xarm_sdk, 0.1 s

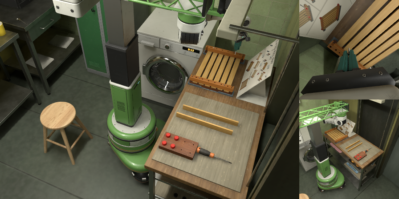R 549 511 1018, 0 -1 -100, -58 -81 1, 7. Base. Camera 673 -1287 2311, -28 62 -73, 91 40 -1
arm.set_servo_cartesian([549.1, 510.9, 1018.3, 179.7, -0.5, -35.6])
arm.set_gripper_position(62)
base.move(0.0, 0.0, 0.0)

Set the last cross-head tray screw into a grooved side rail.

arm.set_servo_cartesian([552.7, 559.4, 1016.0, 180.2, -0.3, -33.0])
arm.set_gripper_position(0)
base.move(0.0, -0.1, 0.0)
